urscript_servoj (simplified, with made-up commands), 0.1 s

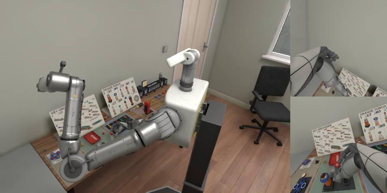R joints 5 20 -53 105 -34 -51 126, 535 -16 125, 43 66 -61, 84 -55 0, 6, tips 17 35 122, 19 66 123, 7 48 68, -11 46 60. L joints 48 57 1 122 67 -89 91, 642 280 648, 27 -74 -62, -92 -38 5, 104, tips 9 10 133, 25 -112 135, 6 -113 135, -11 -113 131. Torso joints 887. Base. Camera -113 878 1152, 34 -77 -53, -90 -43 5
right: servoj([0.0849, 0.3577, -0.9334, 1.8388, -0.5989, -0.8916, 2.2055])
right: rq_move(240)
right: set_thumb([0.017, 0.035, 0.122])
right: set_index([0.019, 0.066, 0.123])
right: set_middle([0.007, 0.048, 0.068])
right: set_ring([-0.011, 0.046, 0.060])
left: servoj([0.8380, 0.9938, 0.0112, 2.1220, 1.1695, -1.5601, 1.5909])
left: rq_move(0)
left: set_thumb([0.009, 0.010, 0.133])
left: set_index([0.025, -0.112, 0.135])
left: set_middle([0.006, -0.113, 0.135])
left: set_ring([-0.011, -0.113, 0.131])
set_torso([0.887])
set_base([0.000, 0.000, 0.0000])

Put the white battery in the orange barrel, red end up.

right: servoj([0.1667, 0.4381, -0.9646, 1.9463, -0.4372, -0.9142, 2.1159])
right: rq_move(255)
right: set_thumb([0.018, 0.044, 0.119])
right: set_index([0.020, 0.057, 0.119])
left: servoj([0.8384, 0.9935, 0.0102, 2.1214, 1.1689, -1.5600, 1.5907])
set_base([0.000, 0.000, 0.0003])
